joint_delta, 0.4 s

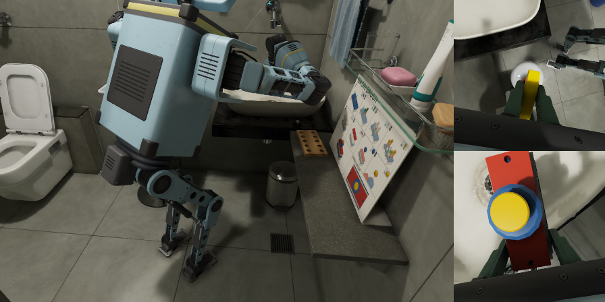R joints 98 32 -64 107 64 -101 56, 536 -134 124, 24 4 -97, 17 -99 0, 64. L joints 124 75 -65 130 117 -98 -20, 354 286 275, 3 -26 -97, -99 -16 1, 21. Torso joints 380. Base. Camera -552 -804 603, 61 55 -57, 67 -74 1

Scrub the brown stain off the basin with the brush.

R505383452303448588402490 L499501500500500501499479 B500500500
